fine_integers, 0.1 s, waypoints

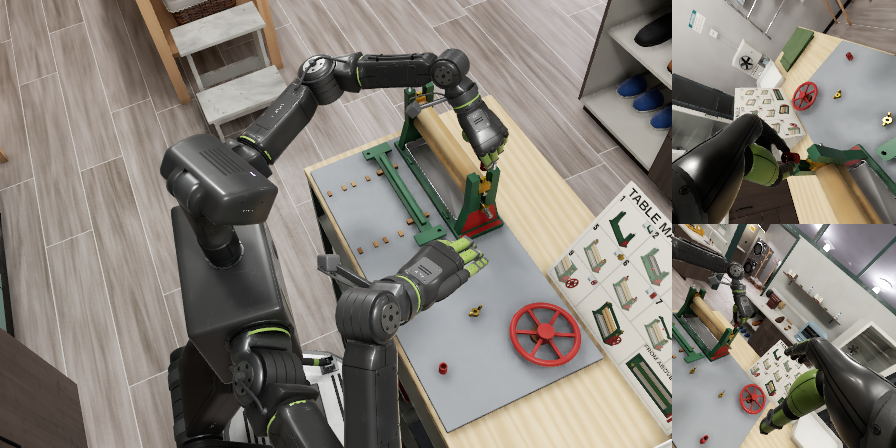R 348 -197 475, 29 17 -94, 81 47 34, 96, tips 15 -12 123, 21 106 124, 4 106 125, -13 107 122, -28 104 102. L 585 143 274, 26 2 -97, -14 99 -1, 5, tips 15 -32 125, 16 -59 126, 7 -45 63, -10 -42 56, -22 -42 51. Base. Camera 161 -618 1310, 6 56 -82, 96 -26 -11
34809,-19670,47467,14633,25452,4495,9600,1496,-1204,12306,2111,10564,12424,396,10632,12533,-1254,10668,12163,-2815,10436,10223,58513,14273,27407,-2022,28705,82,465,1511,-3244,12451,1597,-5941,12583,690,-4477,6291,-1034,-4196,5623,-2197,-4192,5083,0,0,0

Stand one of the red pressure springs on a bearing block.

34842,-19752,47437,14668,25462,4471,9600,1492,-1200,12307,2113,10562,12425,393,10631,12533,-1256,10666,12164,-2816,10434,10224,58583,14393,26486,-1975,28767,163,95,1599,-4395,12145,1762,-4868,12276,687,-4481,6287,-1055,-4217,5614,-2157,-4193,5067,3,-38,-3
